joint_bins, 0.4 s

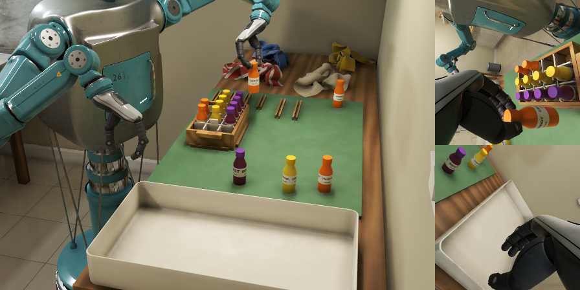R joints 42 60 -13 132 55 -95 17, 463 -327 1001, 9 -24 -97, 94 35 0, 42, tips 15 18 124, 21 75 126, 4 75 126. L joints 36 100 -24 120 139 -63 -108, 386 319 1023, 46 -18 -87, 38 93 0, 18, tips 15 -30 124, 21 -63 125, 4 -63 125. Torso joints 261. Base. Camera 1270 -1045 1560, -53 71 -46, 80 60 0

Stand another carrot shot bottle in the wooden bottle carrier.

129 128 128 128 128 127 128 112 128 128 128 128 128 128 128 128 128 144 126 138 165 142 105 125 9 128 128 128 128 128 128 128 128 128 128 128 128 128
